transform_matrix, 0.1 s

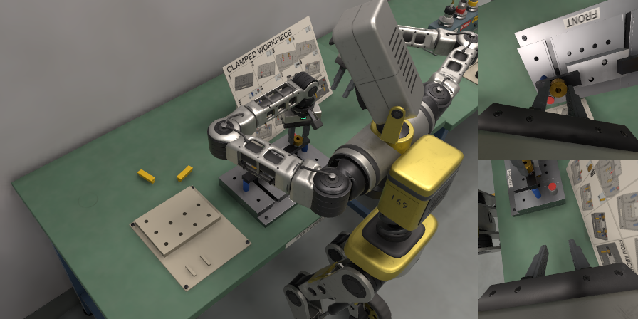R 351 -259 150, 4 50 -86, 100 -8 0, 41. L 324 -18 114, 0 0 -100, 55 83 0, 31. Base. Camera -303 875 1185, 48 -48 -74, -71 -71 1
right matrix: 0.067 0.997 0.038 0.351 0.862 -0.077 0.501 -0.259 0.502 -0.001 -0.865 0.150; gripper: 0.041
left matrix: -0.833 0.554 -0.001 0.324 0.554 0.833 -0.002 -0.018 -0.001 -0.002 -1.000 0.114; gripper: 0.031
base: 0.000 0.000 0.000

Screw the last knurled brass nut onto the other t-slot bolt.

right matrix: 0.066 0.997 0.038 0.351 0.861 -0.076 0.502 -0.259 0.504 0.000 -0.864 0.150
left matrix: -0.491 0.871 -0.001 0.324 0.871 0.491 -0.002 -0.018 -0.001 -0.002 -1.000 0.113; gripper: 0.000
